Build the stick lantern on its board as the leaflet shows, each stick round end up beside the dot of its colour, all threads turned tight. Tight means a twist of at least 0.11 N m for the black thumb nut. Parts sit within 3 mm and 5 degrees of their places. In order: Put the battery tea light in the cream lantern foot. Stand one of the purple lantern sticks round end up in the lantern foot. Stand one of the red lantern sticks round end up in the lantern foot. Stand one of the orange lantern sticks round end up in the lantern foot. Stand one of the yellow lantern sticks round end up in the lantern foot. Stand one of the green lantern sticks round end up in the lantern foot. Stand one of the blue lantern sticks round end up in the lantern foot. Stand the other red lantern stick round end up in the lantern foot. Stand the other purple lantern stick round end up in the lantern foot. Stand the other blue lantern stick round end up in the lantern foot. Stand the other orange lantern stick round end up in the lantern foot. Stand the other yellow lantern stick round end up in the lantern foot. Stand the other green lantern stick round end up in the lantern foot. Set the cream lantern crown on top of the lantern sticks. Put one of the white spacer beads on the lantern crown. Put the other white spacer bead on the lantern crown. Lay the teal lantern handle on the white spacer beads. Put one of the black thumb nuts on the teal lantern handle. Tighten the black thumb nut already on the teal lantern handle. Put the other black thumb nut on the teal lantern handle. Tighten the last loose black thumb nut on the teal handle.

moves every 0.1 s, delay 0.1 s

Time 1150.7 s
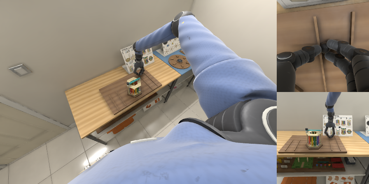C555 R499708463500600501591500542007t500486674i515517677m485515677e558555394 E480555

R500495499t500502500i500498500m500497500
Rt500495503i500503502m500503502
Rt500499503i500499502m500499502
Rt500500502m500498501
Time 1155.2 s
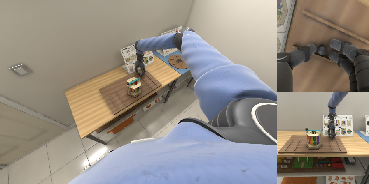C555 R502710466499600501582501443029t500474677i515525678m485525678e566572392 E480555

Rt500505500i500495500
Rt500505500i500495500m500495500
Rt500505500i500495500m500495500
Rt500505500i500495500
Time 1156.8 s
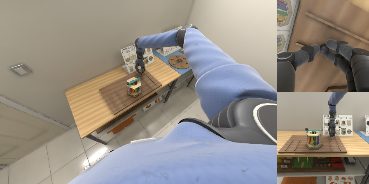C555 R502705466499600501582501443012t500482676i515516678m485517678e568569392 E480555

R499498499
hold
hold
hold
R499489495500499500500
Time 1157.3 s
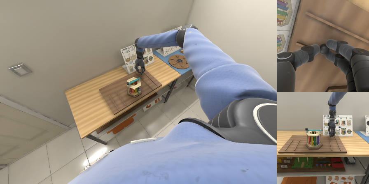C555 R502705466499600501582501443012t500482676i515516678m485517678e568569392 E480555

R499480490500496500500
R499472479500486500500
R498467468500475500500
R498465461499469501500
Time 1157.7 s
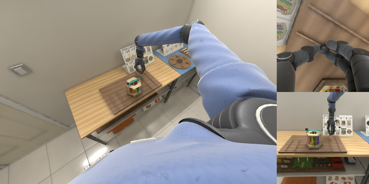C555 R501696460499600501590501456012t500482676i515516678m485517678e573563392 E480555

R498466459499466501500
R498467459499464500500
R498467459498464500500
R498468459498464500500e513471496
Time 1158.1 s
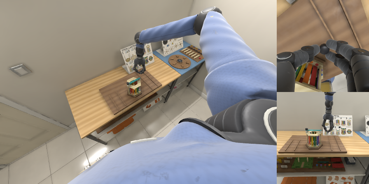C555 R500682443498600501600502506012t500482676i515516678m485517678e584550391 E480555

R497468458499464501500
R497468457499464501500
R498470458499466501500
R498474461499472500500
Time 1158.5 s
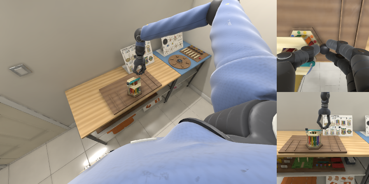C555 R499668425497600501582502557012t500482676i515516678m485517678e592537388 E480555

R498481466498480500500
R497493477498489500500
R498503488
R499504495
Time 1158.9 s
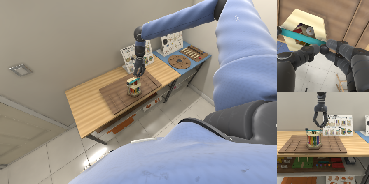C555 R498663413496600499566503575012t500482676i515516678m485517678e596531386 E480555

hold
hold
hold
R500500498
R500502499501500501500
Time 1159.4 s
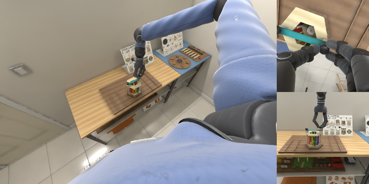C555 R498664412496600499566503575012t500482676i515516678m485517678e596532386 E480555

R500504499501500502500
R500504499e503501499
R500504499e500502500
R499504498
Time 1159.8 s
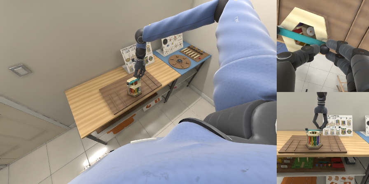C555 R499666413495600499566504575012t500482676i515516678m485517678e597533386 E480555

R499504498
R499504498
hold
R499498499
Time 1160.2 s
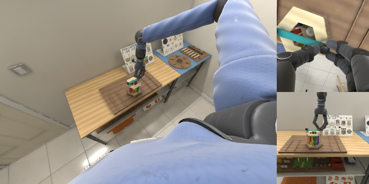C555 R499667413495600499566504575012t500483676i515517678m485517678e596533386 E480555

hold
R499499498
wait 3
R499498498501519498500
R498498498501538496500
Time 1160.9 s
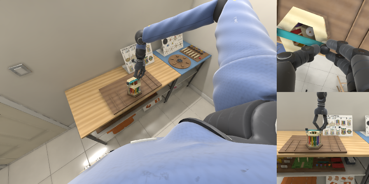C555 R499667413495600499566504575012t500483676i515517678m485517678e596533386 E480555

R498498498500545496500t500505498i500494498m500493497
R498499499500547498500e497510502
R499499499500548500500
R500498499500547500500
